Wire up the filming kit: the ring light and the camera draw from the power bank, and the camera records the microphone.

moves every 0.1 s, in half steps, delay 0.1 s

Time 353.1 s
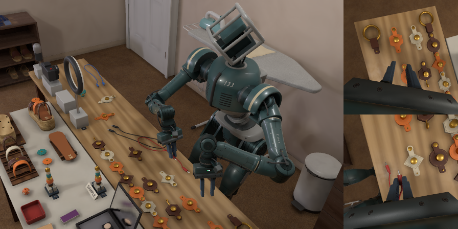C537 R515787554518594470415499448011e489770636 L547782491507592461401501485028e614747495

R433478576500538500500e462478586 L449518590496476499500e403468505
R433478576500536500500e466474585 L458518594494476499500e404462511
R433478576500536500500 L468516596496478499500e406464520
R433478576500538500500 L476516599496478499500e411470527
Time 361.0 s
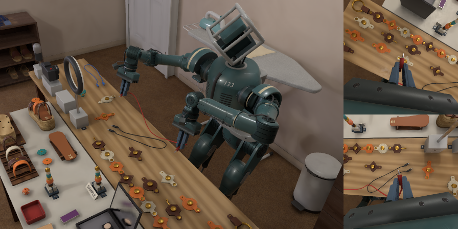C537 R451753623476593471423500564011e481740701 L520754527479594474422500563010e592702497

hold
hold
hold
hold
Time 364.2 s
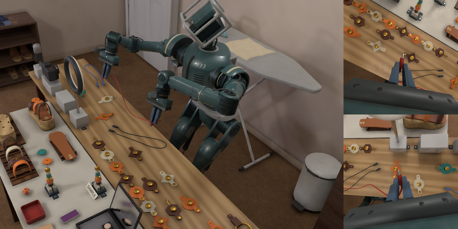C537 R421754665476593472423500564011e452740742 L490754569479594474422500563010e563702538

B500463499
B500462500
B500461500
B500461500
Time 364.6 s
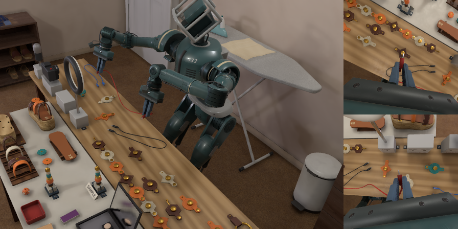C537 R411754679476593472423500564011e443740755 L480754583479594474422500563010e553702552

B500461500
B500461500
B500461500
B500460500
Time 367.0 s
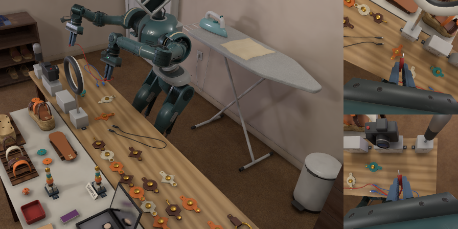C537 R356754757476593472423500564011e387740835 L424754662479594474423500563010e497702631

B500478500
B500479500
B500481500
B500483500
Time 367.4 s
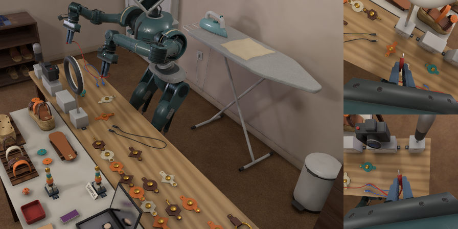C537 R350754765476593472423500564011e381740843 L418754670479594474423500563010e491702639

B500485500
B500486500
B500488500
B500490500
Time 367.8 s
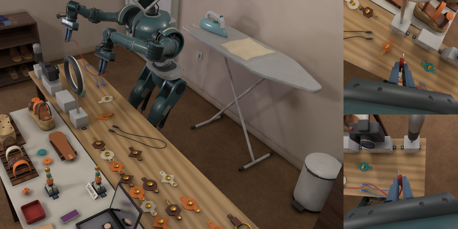C537 R346754771476593472423500564011e377740849 L414754675479594474423500563010e487702645

B500492500
B500494500
B500495500
hold
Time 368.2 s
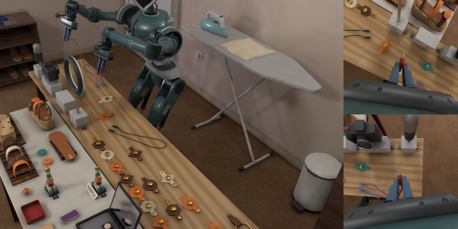C537 R344754773476593472423500564011e375740852 L412754678479594474423500563010e485702648

hold
hold
hold
hold
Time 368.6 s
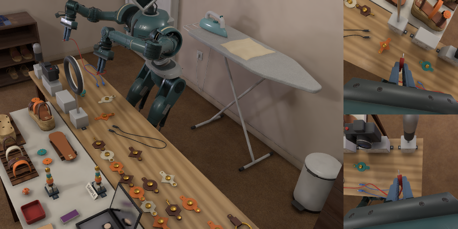C537 R344754774476593472423500564011e374740852 L412754678478594474423500563010e484702648

R468524506500510498500 L485508521
R437546509502520498500 L471516543
R426556513502522498500 L457522561500500498500
R428554514502522498500 L448528573502500498500
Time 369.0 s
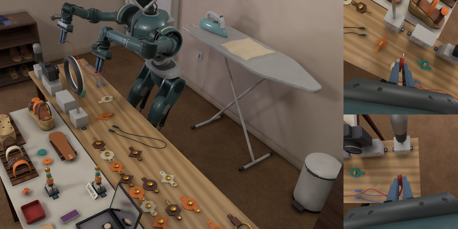C537 R335760775475594475430500571011e374742851 L408756684479594474423500563010e479702650

R428554512502524498500 L447530579
R432550511502522500500 L447528579502502498500
R460530508502514500500 L445530579
R487508503 L448528575502500500500
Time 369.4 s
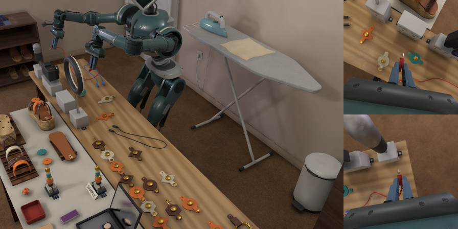C537 R320771777473594481442500582011e373746848 L396763701480595475423501564010e460703660

L456524564502500500500
L468518548e461506541
L482510527e481500523
L494502509e494498507
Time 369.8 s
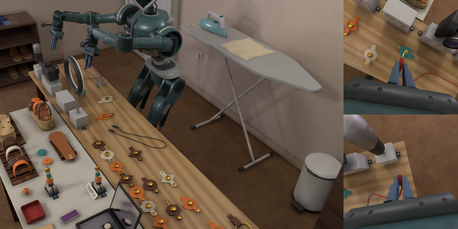C537 R320772777473594481443500582011e373746847 L387768714481595476423500563010e447706671

L500498500502500500500
hold
L500500500
hold
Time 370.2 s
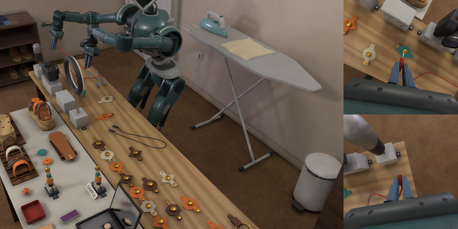C537 R320771777473594481443500582011e373746847 L387768714480595477423500563010e447706672

R501502496
R504510482
R507522467
R508536453
R509546447500500502500
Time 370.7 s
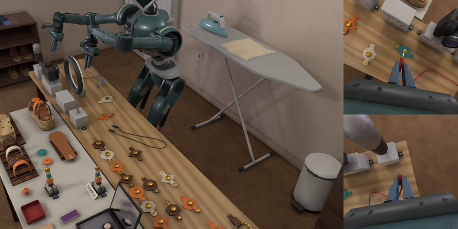C537 R321774773473594481443500582011e372748845 L387768715480595477423500563010e447706672

R509554457
R506558473
R504560482
R503558486
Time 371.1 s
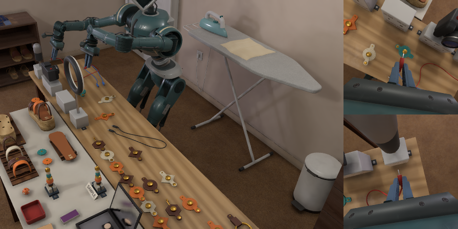C537 R322785764472594481443500582011e372753839 L387768715480595477423500564010e447706672

R502550488
R502540492
R501520496
hold
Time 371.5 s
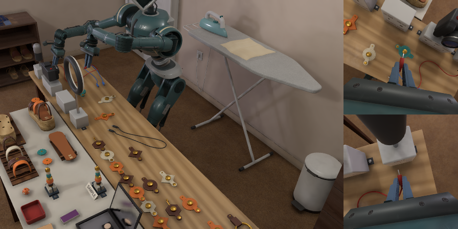C537 R323796761472594481443500582011e374758838 L387768715480595477423500564010e447706672

R500500500
hold
hold
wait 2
R491500502500498498500
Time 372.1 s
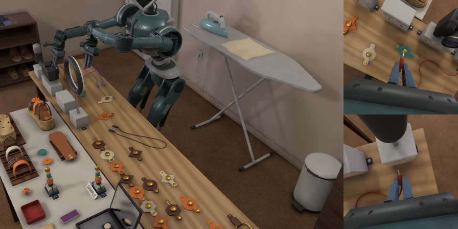C537 R323797761472594480443500582011e374758837 L387768715480595477423500563010e447706672

R483502503502498498500
R483504503
R486504499
R488500498
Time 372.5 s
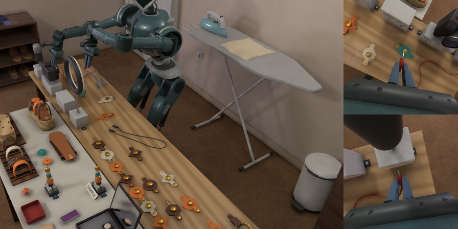C537 R320798762473594481442500582011e373758836 L387768714480595477423500563010e447706672

R491500496
R493500494
R493500494
R491500494
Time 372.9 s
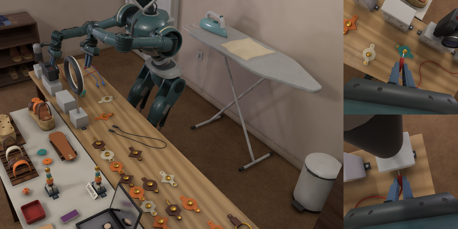C537 R318798760473594481442500582011e373758834 L387768715480595477423500563010e447706672

R489500492
hold
R496498497
hold
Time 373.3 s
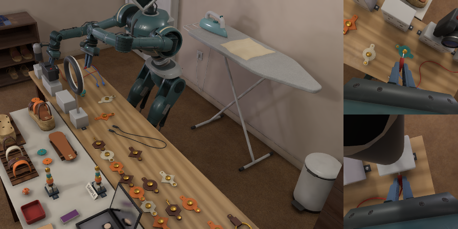C537 R316798760473595482442500582011e372758832 L387768715480595477423500564010e447706672

hold
R491498492498500502500
R484498489497500504500
R480498486
R479498485497500505500
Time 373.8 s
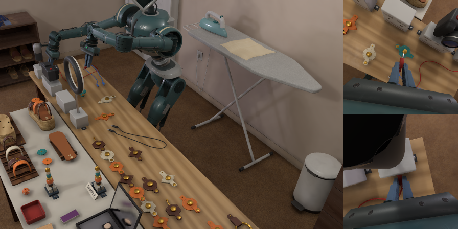C537 R315798759473594481442500582011e372758831 L387767715480595477423500564010e447706672

R482498488
hold
hold
R493498496497500504500
R504500503498500500500
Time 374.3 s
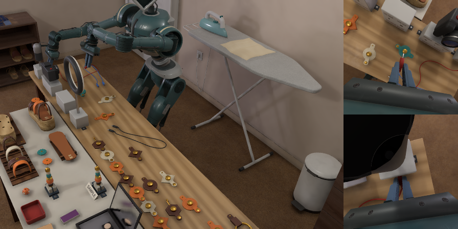C537 R315798758473595482442499581011e371758830 L387767715480595476423500564010e447706672

R505500503
hold
hold
R504498501500500498513
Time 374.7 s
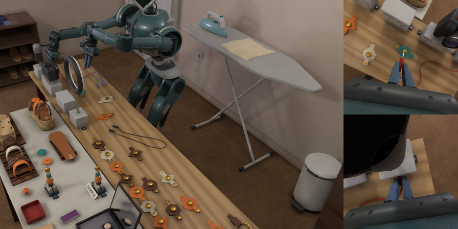C537 R315798758473594481442500581011e371758831 L386768714481595477423500563010e447706672

hold
hold
hold
R505492503 L481504504498506502500
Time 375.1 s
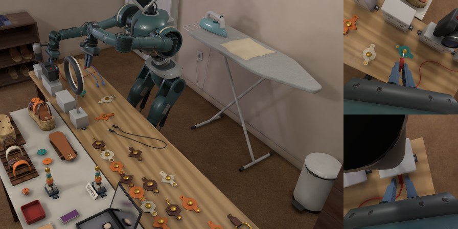C537 R315798759474595481442500582024e372758831 L387768715480595477423500563010e447706672

R514474509 L451510512492516509500
R527460520 L429514518489522512500
R541452529 L422514521487522514500
R554452538 L422514521487522514500
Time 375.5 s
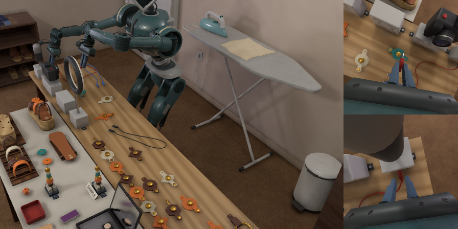C537 R319792761474595481442500582024e372756835 L377769717473593474430500571010e443707677

R563458543500500500500e515472564 L422514521489524514500
R566464546 L440510514492520511500
R568466547 L472504507
R563470542 L493502503499502504500
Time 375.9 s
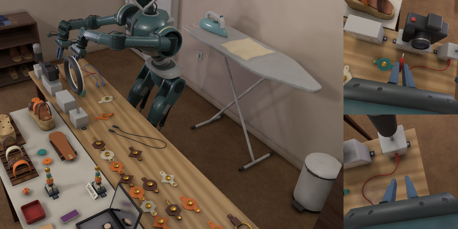C537 R332783771473594481442500582024e375751848 L361772720461588472442500581010e437710686

R552474533500500500500 L500500500500500502500
R536484524
R514494511
hold
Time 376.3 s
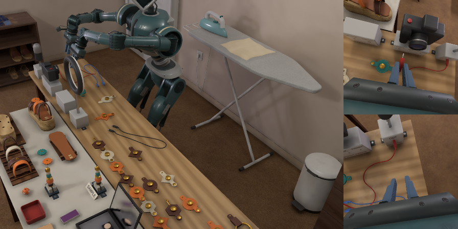C537 R343778779473594481442499582024e380744859 L361772721460587472443500582010e437710686

hold
hold
L486512507
L470526516
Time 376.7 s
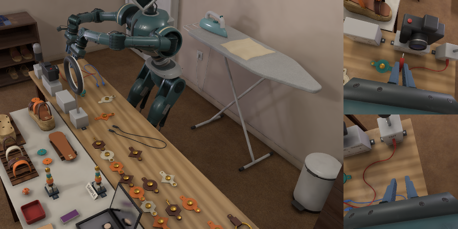C537 R343778779473594481442500582024e380744859 L361772721460587472443500582010e437710686

R500500500 L461538523
L456548524
L465554519
L477558514
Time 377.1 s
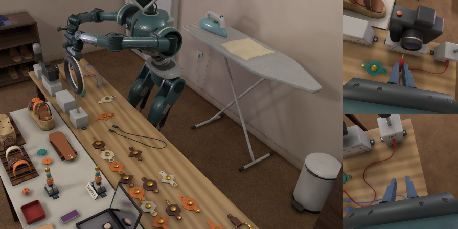C537 R343778779473594481442500582024e380744859 L352781725460587472443500582010e432717695

L486558509
L489556506502500500500
L491548504
L493538503
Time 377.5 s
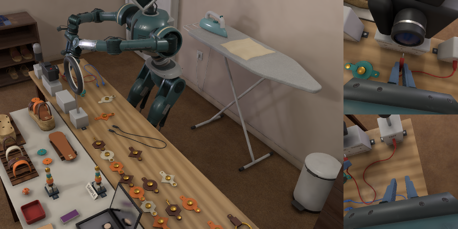C537 R343778779473594481442500582024e380744859 L349793727460587472443500582010e430726701

L498520502
hold
hold
hold
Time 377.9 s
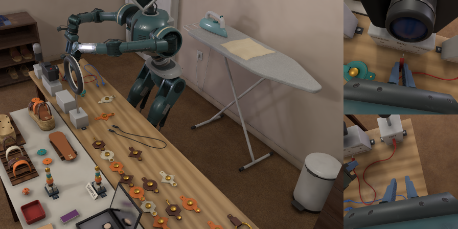C537 R343778779473594481442500582024e380744859 L348799727460587472443500582010e430729703

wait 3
L498500491
L495502483
L495502483
L495502487
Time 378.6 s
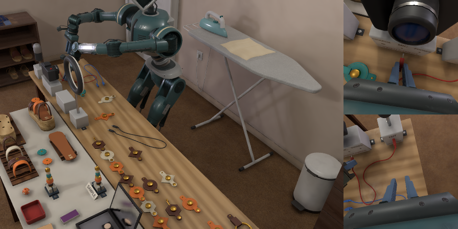C537 R343778779473594481442500582024e380744859 L347799726460587472443500582010e430729702

L494500491
L493500494
L493500496498500502500
L491500494
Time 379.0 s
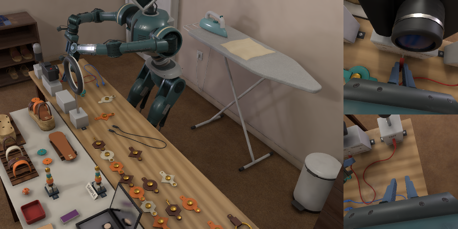C537 R343778779473594481442500582024e380744859 L346799723460587472443500582010e430729702

L489500492
L487498491500500502500
hold
L495498497
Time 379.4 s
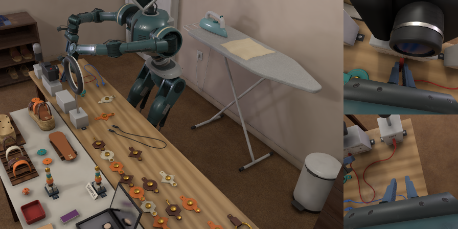C537 R343778779473594481442500582024e380744859 L344799722460587471442500582010e430730703

hold
hold
L489498494
L482500488497500504500
L479500485497502505500
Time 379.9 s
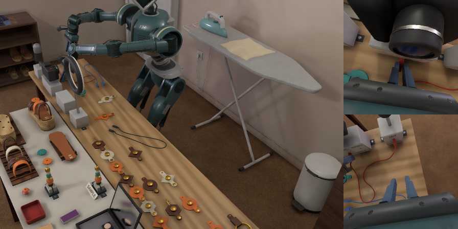C537 R343777779473594481442500582024e380744859 L344799722460587471442500582010e430730704

L475500483
L479498485
hold
hold
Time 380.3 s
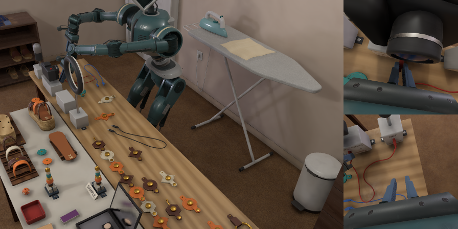C537 R344777779473594481442500582024e380744859 L343799721460587471443501582010e429731706

L493498494499500504500
L502500502502500502500
L504500503
hold
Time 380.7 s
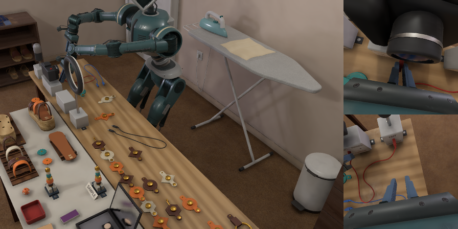C537 R343778779473594481442500582024e380744859 L343799721460587472443500582010e429731704

hold
L504498503500500498514
hold
hold
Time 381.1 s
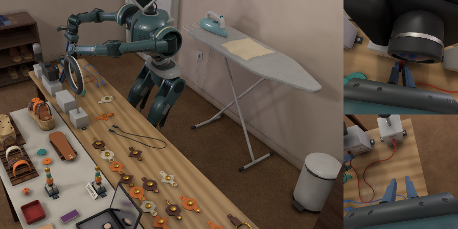C537 R343778779473594481442500582024e380744859 L343799721459587472443500582014e430731704

L500500500
L502498500
L514482509
L527466516500498500500
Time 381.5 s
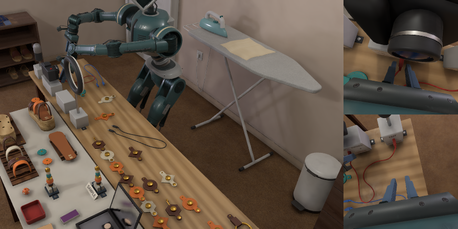C537 R343778779473594481442500582024e380744859 L343799721460587472443500582024e430730704

L538466514506490499500
L545476507513480497500
L547490501517474495500
L546500497520470494500
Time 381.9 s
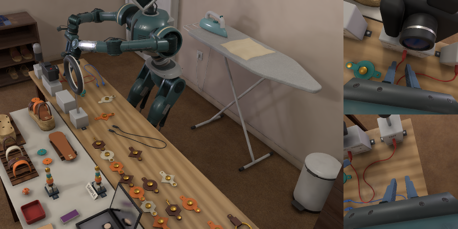C537 R343778779473594481442500582024e380744859 L351792724463589473437497577024e431724697

L544502495522470494500
L544504495522470494500
L544504495522470494500
L544502495522470494500
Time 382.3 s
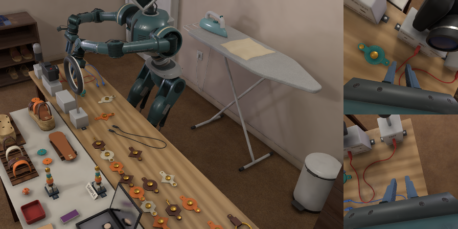C537 R343778779473594481442500582024e380744859 L361792723471594480421488560024e434724689

L544502495522470494500
L542504494520470494500
L542504494522468494500
L542502494522470494500
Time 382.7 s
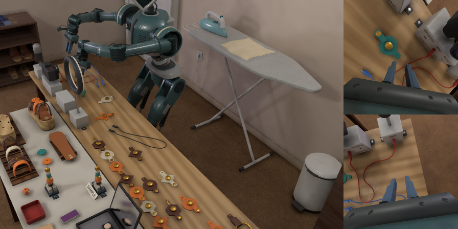C537 R343778779473594481442500582024e380744859 L371793722479597490409484537024e438725680

L544502497522470494500
L544502497520470494500
L542502496520470494500
L542500496522470494500
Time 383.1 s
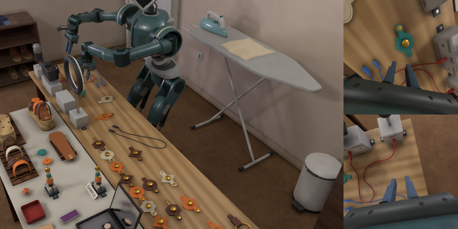C537 R343778779473594481442500582024e380744859 L381793721484599501402484512024e444727671

L542502496522470494500
L542502496522470494500
L540500496522470494500
L540500496522470494500
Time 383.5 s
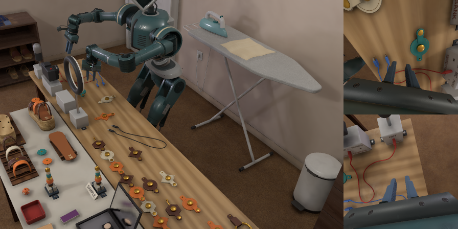C537 R343778779473594481442500582024e380744859 L390793721486598514402488486024e452730663

L542502496520470494500
L540500496520472494500
L533500497517476495500
L523500497513480497500
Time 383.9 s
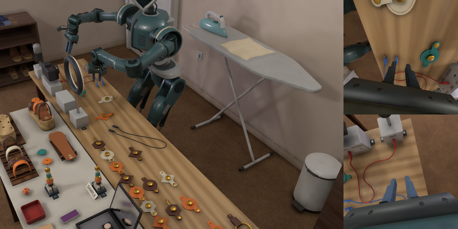C537 R343778779473594481442500582024e380744859 L399793720485596526407496462024e462734656

L513500497507490497500
hold
hold
L500500502500500500500
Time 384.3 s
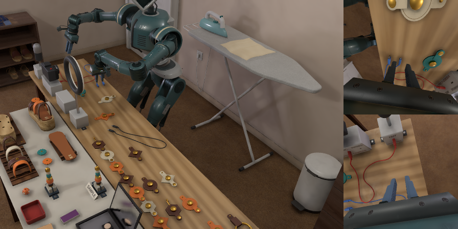C537 R343778779473594481442500582024e380744859 L402793719485594530411500454024e466735653

hold
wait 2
L493522513500496500500
L487540524500494500500
L485546523500494500500
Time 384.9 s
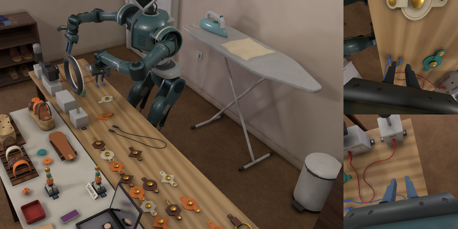C537 R343777779473594481442500582024e380744859 L402795721484594530412500453024e465736654

L488542520502494502500
L494536511
L497530504500500500500
L500524500
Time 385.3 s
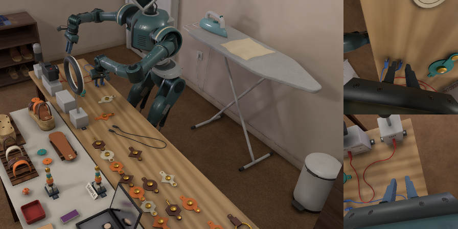C537 R343778779473594481442500582024e380744859 L399805725482594530414500450024e462742657

L500516500
L500508500
hold
hold
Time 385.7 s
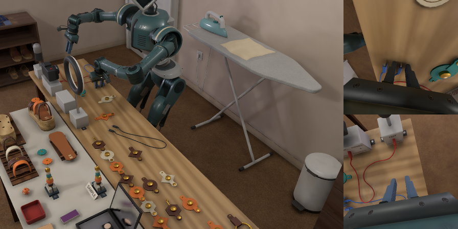C537 R343778779473594481442500582024e380744859 L399808725483594530414500450024e462744658

hold
hold
R500500500500500500508 L500502500500500500476
hold
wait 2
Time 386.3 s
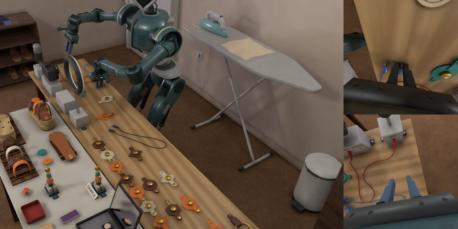C537 R343778779473594481442500582032e380744859 L400808725483594530413501450009e462744658

hold
hold
L498490498
L498466498
R509496487496498497500 L501442496499504504500
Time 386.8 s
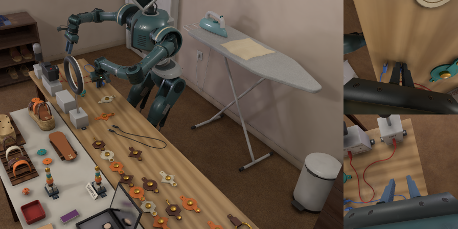C537 R343778779473594481442500582032e380744859 L399807725483594530414500450007e462743658

R525492466489494492500 L504434489498510508500
R544486444484490487500 L504438478499518514500
R558482426481488482500 L506456469500524518500
R568480416480486479500 L507466465500528520500
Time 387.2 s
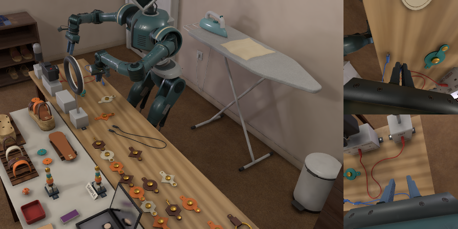C537 R349776772479594474439509579032e379746856 L400794722479593530410494456007e465737654

R571478414478484479500 L507470465499530522500
R569478414478484479500 L507470467499530524500
R569476414478486479500 L509470465498528522500
R568478416478486479500 L507470465498528522500
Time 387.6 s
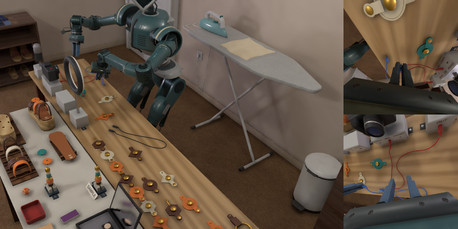C537 R364771754498591458433531568032e375754844 L401787715471589536405478477007e476735648

R568476416475484481500 L507470465499530522500
R568476416475484481500 L507470465499530522500
R570476416478486479500 L509470465499528522500
R570476418478486479500 L509470467499528524500
